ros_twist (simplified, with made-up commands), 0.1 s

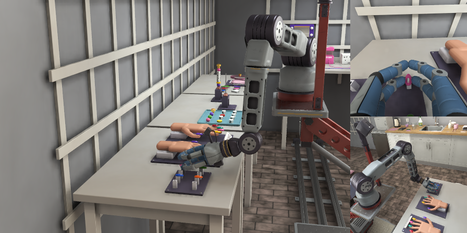R 634 468 57, 94 -3 -35, -3 -100 0, 0, tips 18 -7 146, 18 7 146, -18 12 146, -18 -14 146. Camera 324 1876 606, 23 -94 -26, -97 -23 -2

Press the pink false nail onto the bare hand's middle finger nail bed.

twist: {linear: {x: 0.000, y: 0.000, z: 0.030}, angular: {x: 0.00, y: 0.00, z: 0.00}}
gripper: {position: 0.000}
thumb: {thumb_x: 0.000, thumb_y: 0.000, thumb_z: 0.000}
index: {index_x: 0.000, index_y: 0.000, index_z: 0.000}
middle: {middle_x: 0.000, middle_y: 0.000, middle_z: 0.000}
ring: {ring_x: 0.000, ring_y: 0.000, ring_z: 0.000}
